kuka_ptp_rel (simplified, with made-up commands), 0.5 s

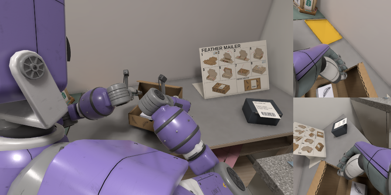R joints 74 26 -48 124 -3 -110 154, 574 -114 157, 82 33 -47, 17 -92 -35, 1, tips 15 39 124, 23 53 124, 7 56 125, -10 43 56. L joints 81 25 -57 121 0 -113 162, 573 85 155, 82 -33 -47, -17 -92 35, 2, tips 15 -38 124, 24 -54 125, 7 -57 125, -10 -43 56. Torso joints 333. Base. Camera 45 -249 558, 72 40 -57, 43 -90 -7

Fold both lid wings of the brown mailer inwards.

R: PTP_REL {A1 -19.60, A2 5.00, A3 -3.79, A4 2.16, A5 -30.25, A6 20.67, A7 6.43}
R: GRIP(0.0)
R: SET_thumb({thumb_x 1.4, thumb_y 1.7, thumb_z -0.5})
R: SET_index({index_x -0.1, index_y 1.5, index_z 0.2})
L: PTP_REL {A1 -16.58, A2 5.36, A3 -6.92, A4 2.01, A5 -31.91, A6 15.39, A7 5.00}
L: GRIP(0.0)
L: SET_middle({middle_x -0.3, middle_y 1.2, middle_z -1.2})
